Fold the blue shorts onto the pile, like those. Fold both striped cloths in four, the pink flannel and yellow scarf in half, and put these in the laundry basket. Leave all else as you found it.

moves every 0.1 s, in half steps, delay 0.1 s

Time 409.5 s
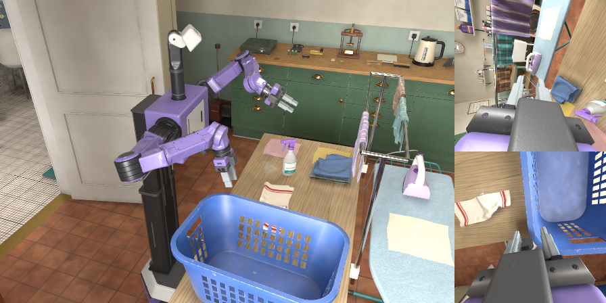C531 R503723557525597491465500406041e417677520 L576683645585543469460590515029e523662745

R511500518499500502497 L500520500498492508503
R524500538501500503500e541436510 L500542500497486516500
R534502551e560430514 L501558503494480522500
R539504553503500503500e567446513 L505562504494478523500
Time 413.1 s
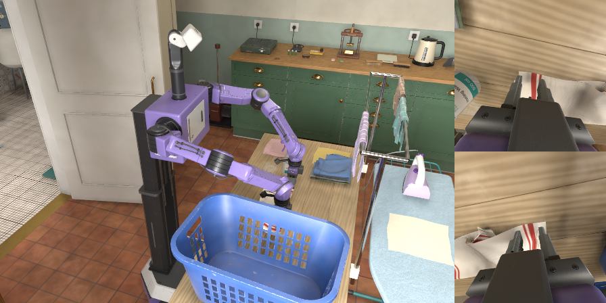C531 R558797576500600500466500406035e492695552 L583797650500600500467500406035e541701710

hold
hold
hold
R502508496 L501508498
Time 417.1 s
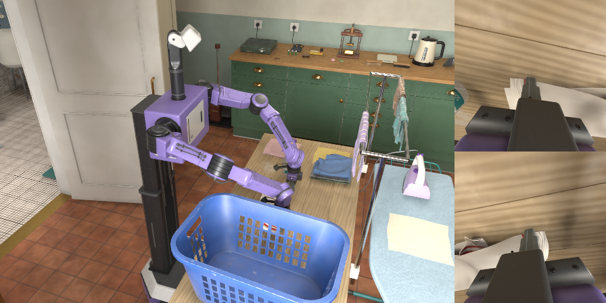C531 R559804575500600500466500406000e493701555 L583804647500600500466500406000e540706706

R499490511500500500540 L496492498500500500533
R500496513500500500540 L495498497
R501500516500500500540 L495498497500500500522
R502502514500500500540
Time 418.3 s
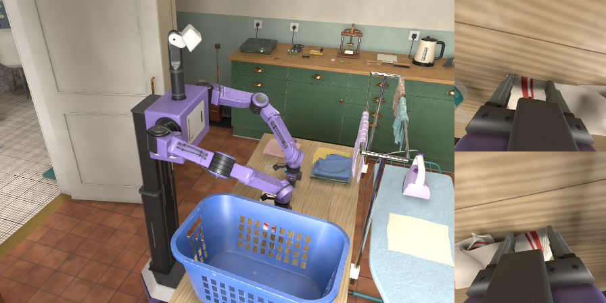C531 R559805579500600500466500406068e494702557 L581804647500600500467500406068e540706705

hold
hold
hold
R500502500500500500495 L500502500500500500496
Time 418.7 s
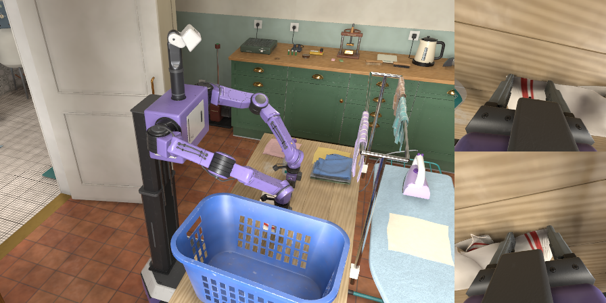C531 R559805579500600500466500406068e494702557 L581805647500600500467500406068e540706705

hold
hold
L500502500
R500502500500500500497 L500502500500500500496
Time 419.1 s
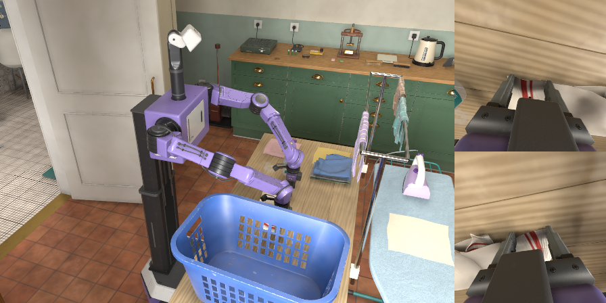C531 R559805580500600500466500406063e494702557 L581805647500600500467500406064e540706705

hold
hold
hold
R500502500500500500496 L500502500502500501497
hold
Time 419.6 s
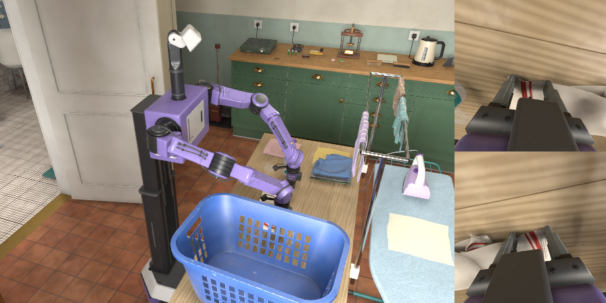C531 R559805580500600500466500406056e494702557 L581805647500600500467500406057e540706705

hold
hold
R500502500500500500497 L502502501501500498496
hold
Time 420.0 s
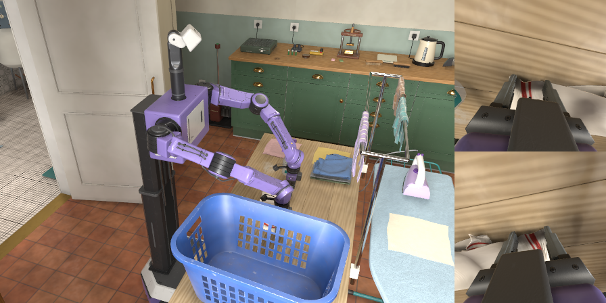C531 R559805580500600500466500406053e494702557 L581805647499600500467500406053e540706705

hold
hold
R500502500500500500496 L502502501500500500496
hold
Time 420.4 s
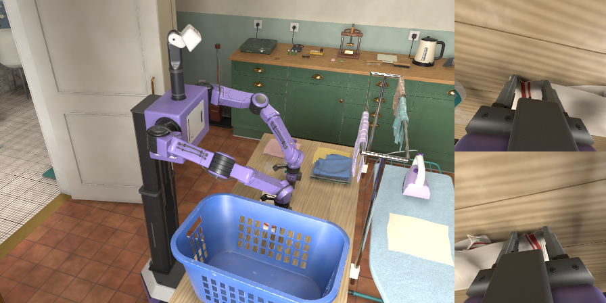C531 R559805580500600500466500406049e494702557 L581805647500600500467500406050e540706705

hold
hold
R500502500500500500496 L500502500500500500497
Le498506504
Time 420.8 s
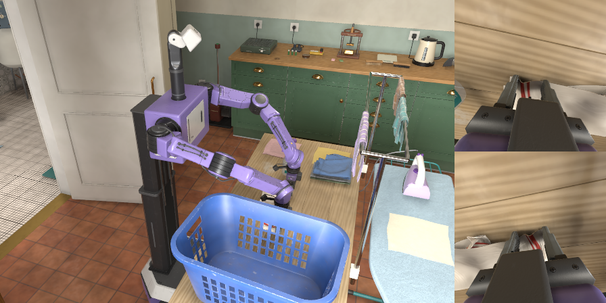C531 R559805580500600500466500406045e494702557 L581805647500600500467500406047e540706705

hold
hold
hold
hold
R500502500500498500497 L500502500501500498496
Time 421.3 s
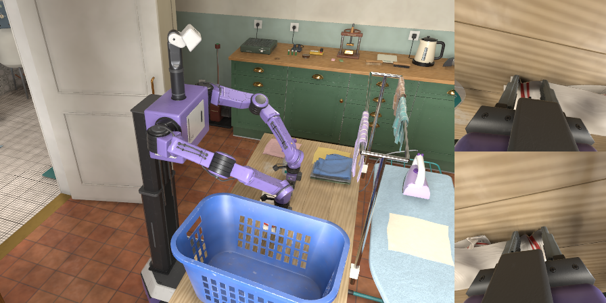C531 R559805580500600500466500406045e494702557 L581805646500600500467500406047e540706705

hold
hold
hold
R501502498500500500496 L502502501502500501497
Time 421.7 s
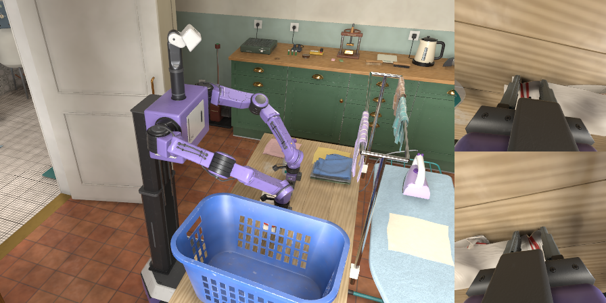C531 R559805580500600500467500406043e494702557 L581805646500600500467500406043e540706706

hold
hold
hold
R501502503500502500492 L501502498500500500496
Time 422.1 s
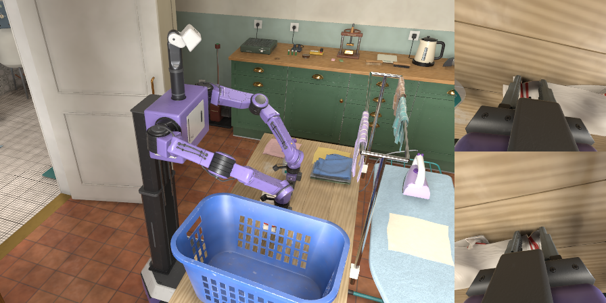C531 R559805580500600500467500406039e494702557 L581805646500600500467500406040e540706705

R502502505500502500490 L500502496
R503502508500500500494 L498502495500500500496
R503502508500500500490 L497502492
R504502506 L497500492501502498496
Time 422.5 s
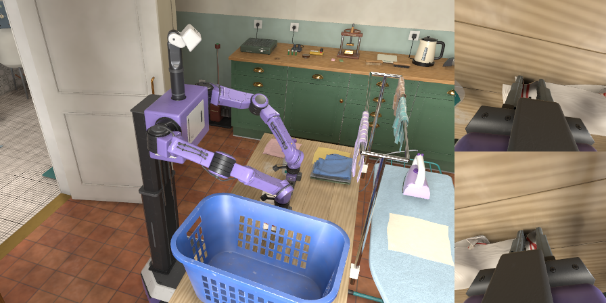C531 R559805581500600500466500406019e494702558 L581805646500600500467500406032e540706705

R504500506500500500492 L498500490
R503500508 L498500490500500500496
R503500508500500500496 L498500490
R503500508 L497500492500500500496
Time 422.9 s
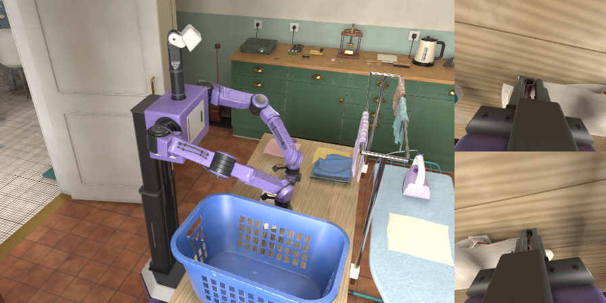C531 R560805582500600500466500406004e495702559 L580805644500600500466500406024e540706703

R504500506500500500495 L497500492
R503500508 L497500492500500500496
R503500508 L499500493
L500500496500500500496
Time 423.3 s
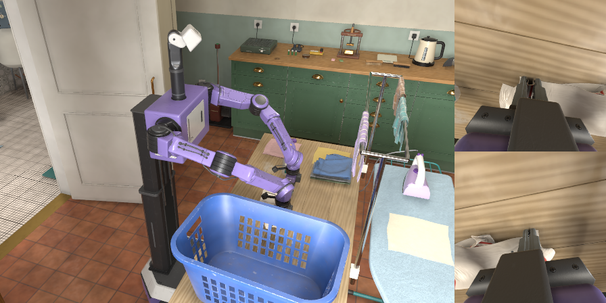C531 R560805583500600500466500406002e495702560 L580805643500600500466500406017e540706702

hold
L500500500500500500496
hold
L500500500500500500496
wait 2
R495476502e496486485 L498476499
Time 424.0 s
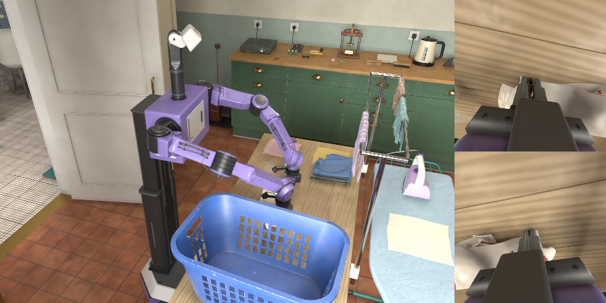C531 R561805584500600500466500406002e495702560 L580804643500600500466500406015e540706702

R490452502 L497452501
R488432503 L495434502
R483428503 L492430503e504458528
R480422504 L489424504500500500500e504456528
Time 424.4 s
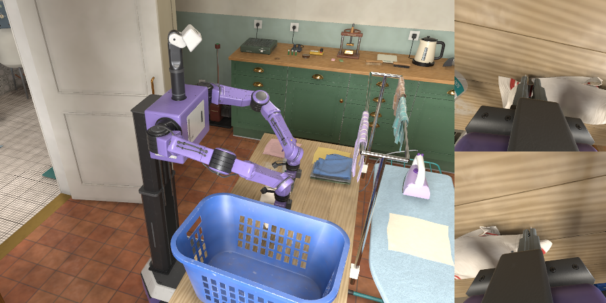C531 R559794584501600500466500406002e494694555 L579794643500600500466500406015e541699706

R480418504e480440471 L488420503e501452531
R479414503e477442469 L481414502e503450532
R475410502e475442473 L477408503e500446533
R472404503e471436476 L472402503e497444531
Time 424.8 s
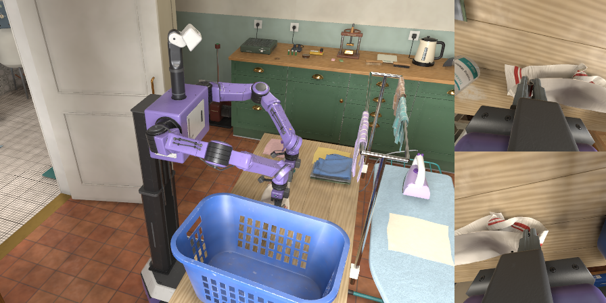C531 R555778585501600500466500406002e490682550 L576778643501600500466500406015e541690712

R470400504e469436477 L468400503e493442530
R470398504e465438480 L466398502e493444530
R471398502e465440481 L468398503
R472400503e465444486 L471402502
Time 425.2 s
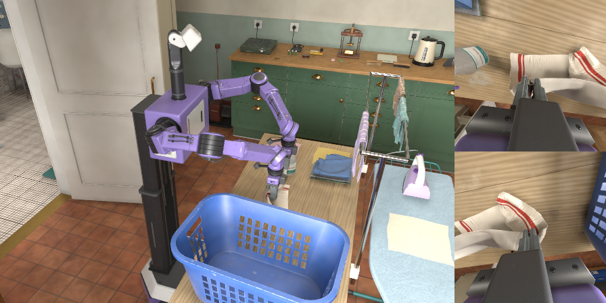C531 R550762585501600500466500406002e485673546 L571762644501600500466500406015e540682717

R472404503e464448488 L472406503
R475410502e465454490 L472410503
R475414502e468460492 L475414502
R477420503 L476420500
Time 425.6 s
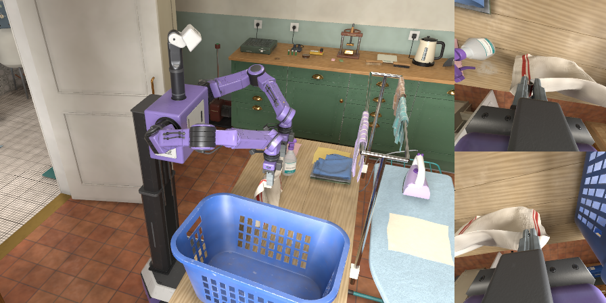C531 R544742586501600500466500406002e476661543 L565742644501600500466500406015e537671722

R477424503 L478426501
R480430500 L479430502
R482438501 L482438501
R488460501 L489458499
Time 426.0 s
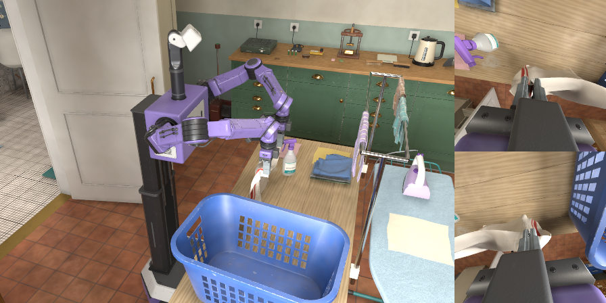C531 R540729586501600500466500406002e471654543 L561729644500600500466500406015e534663723

L494482499
hold
hold
hold
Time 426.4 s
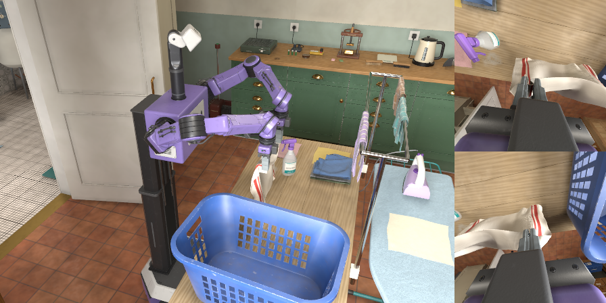C531 R540727586500600500466500406002e470653543 L561727644500600500466500406015e533662723

hold
hold
hold
hold
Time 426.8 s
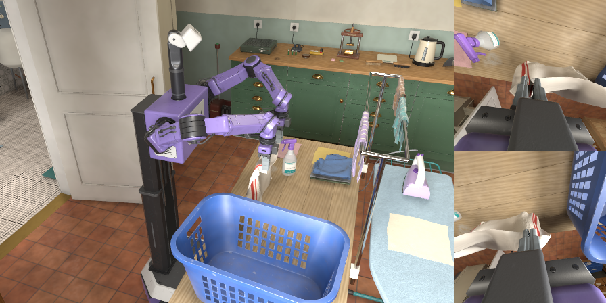C531 R540727586500600500466500406002e470653543 L560727644500600500466500406015e533662723

hold
hold
hold
hold
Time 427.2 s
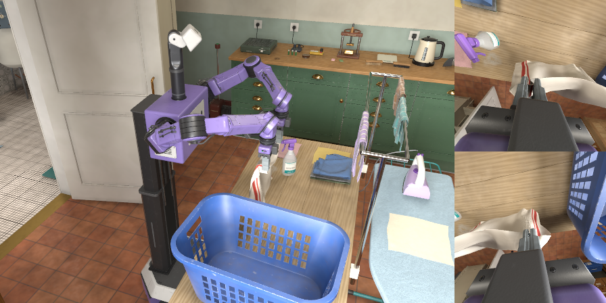C531 R540727586500600500466500406002e470653543 L561727644500600500466500406015e533662723

hold
hold
hold
hold
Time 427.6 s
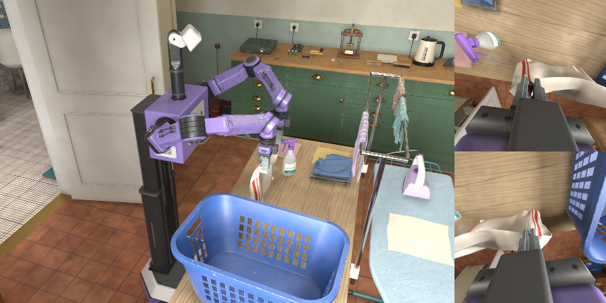C531 R540727586500600500466500406002e470653543 L561727644500600500466500406015e533662723

hold
hold
hold
hold
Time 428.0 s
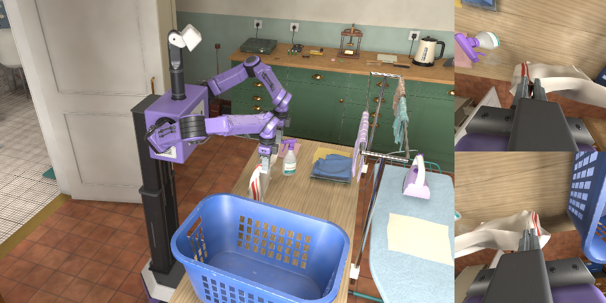C531 R540727586500600500466500406002e470653543 L561727644500600500466500406015e533662723

hold
hold
hold
hold
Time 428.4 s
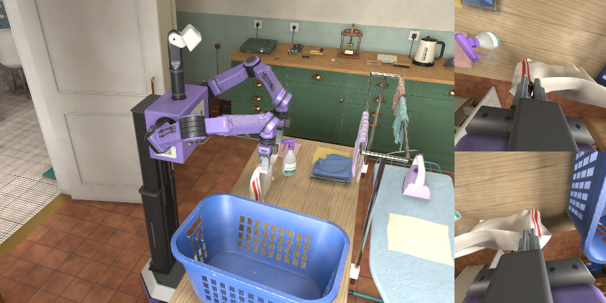C531 R540727586500600500466500406002e470653543 L561727644500600500466500406015e533662723

hold
hold
hold
hold
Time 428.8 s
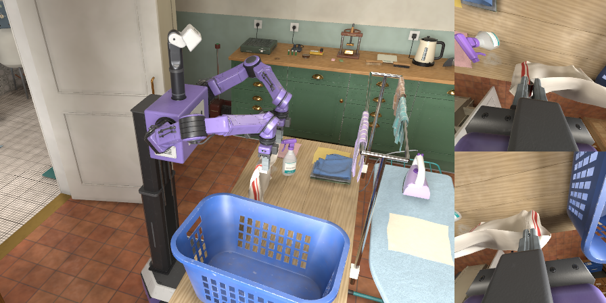C531 R540727586500600500466500406002e470653543 L561727644500600500466500406015e533662723

hold
hold
hold
hold
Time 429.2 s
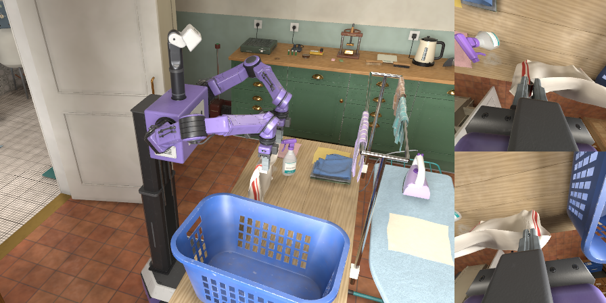C531 R540727586500600500466500406002e470653543 L561727644500600500466500406015e533662723

hold
hold
hold
hold
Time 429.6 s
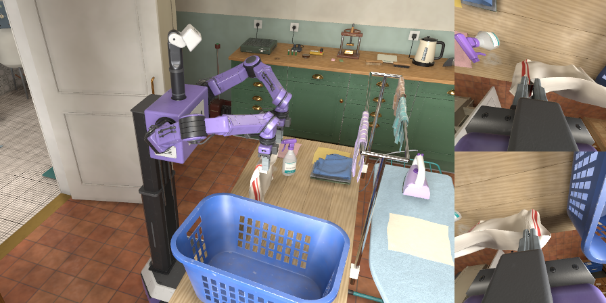C531 R540727586500600500466500406002e470653543 L561727644500600500466500406015e533662723

hold
hold
hold
hold
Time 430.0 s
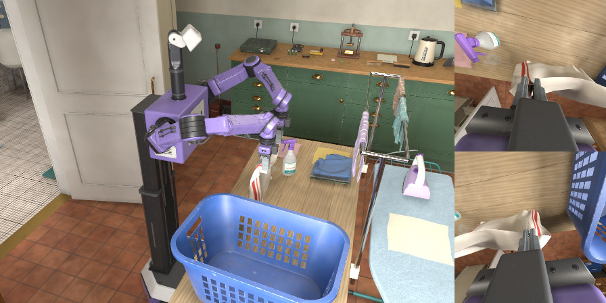C531 R540727586500600500466500406002e470653543 L561727644500600500466500406015e533662723

hold
hold
R526496488497500492500e505508498 L528496493495500491500e505510498
R552494478493500481500e509510500 L556494484493500481500e507512494
